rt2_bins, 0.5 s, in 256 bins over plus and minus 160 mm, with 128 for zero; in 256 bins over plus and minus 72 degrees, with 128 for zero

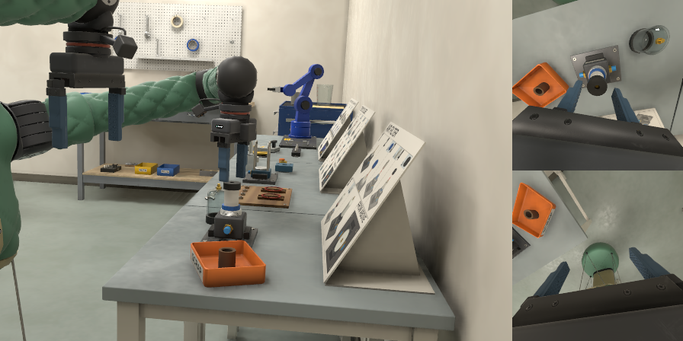R 541 -144 1061, 0 0 -100, -10 -100 0, 110. L 623 253 947, 0 0 -100, 22 98 0, 55. Camera 1039 -846 1166, -31 93 -17, 95 32 5

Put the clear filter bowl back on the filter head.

0 128 128 128 128 128 128 0 115 147 145 128 128 198 85
